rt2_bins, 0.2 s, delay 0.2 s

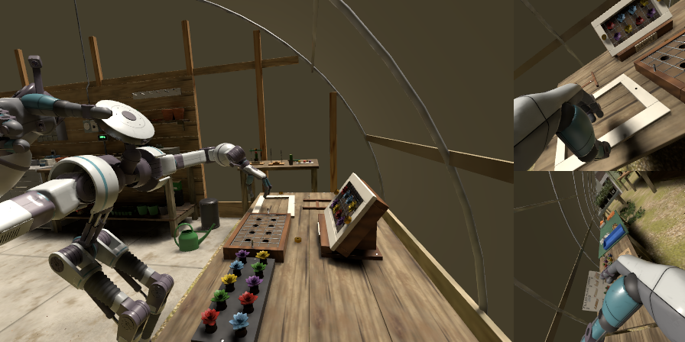R 573 -612 472, 98 -4 -17, -7 -97 -22, 119, tips 21 -14 152, 30 130 154, 6 130 155. L 661 334 78, 1 0 -100, -100 -3 -1, 54, tips 22 -21 153, 33 -95 155, 9 -95 154. Base. Camera 950 -925 445, -22 96 -18, 98 21 -6

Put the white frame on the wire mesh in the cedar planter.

0 128 128 128 128 128 128 0 128 128 128 128 128 128 128 128 128 128 129 120 128 128 128 135 128 128 128 128 128 128 128 128 128 128 128 128
